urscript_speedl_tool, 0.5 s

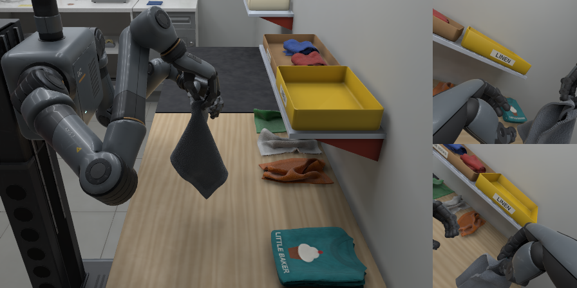R -37 417 913, 1 100 0, 100 -1 9, 0, tips 15 43 121, 24 57 125, 6 58 125, -13 51 121. L -35 503 1046, -2 37 -93, -100 0 2, 29, tips 17 -26 123, 26 -71 125, 6 -71 124, -15 -72 121. Base. Camera 782, 0 51 86, 100 0 0

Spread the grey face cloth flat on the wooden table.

speedl(in_tool([-0.001, 0.001, -0.001, 0.00, 0.00, 0.12]), a=5) # right
rq_move(255) # right
set_thumb([0.000, 0.000, 0.000]) # right
set_index([0.000, 0.000, 0.000]) # right
set_middle([0.000, 0.000, 0.000]) # right
set_ring([0.000, 0.000, 0.000]) # right
speedl(in_tool([0.026, -0.001, 0.061, 0.02, 0.05, -0.01]), a=5) # left
rq_move(173) # left
set_thumb([0.000, 0.004, 0.002]) # left
set_index([0.000, 0.000, 0.000]) # left
set_middle([0.000, 0.003, 0.001]) # left
set_ring([0.000, 0.002, 0.000]) # left
set_base([0.000, 0.000, 0.000])
